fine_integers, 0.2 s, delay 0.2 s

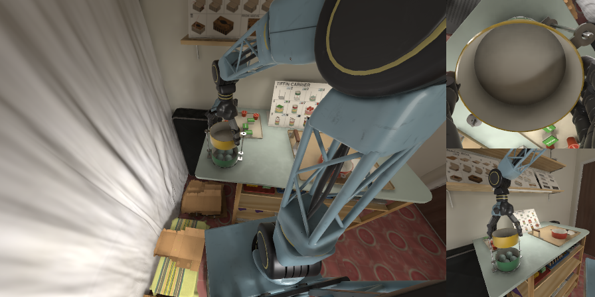R 559 82 210, -1 0 -100, 88 47 0, 148, tips 0 -88 176, 30 78 180, 0 83 178, -30 78 180. Base. Camera 18 189 696, 66 -12 -74, -18 -98 0
55870,8249,20970,-16098,-26923,31,14792,0,-8777,17597,3034,7802,17980,0,8346,17837,-3034,7789,17963,0,0,0

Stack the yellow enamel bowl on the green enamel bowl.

55875,8265,20068,-16103,-26928,20,13312,0,-7149,18037,3034,7027,18150,0,6600,18226,-3034,6974,18138,-14,2,4
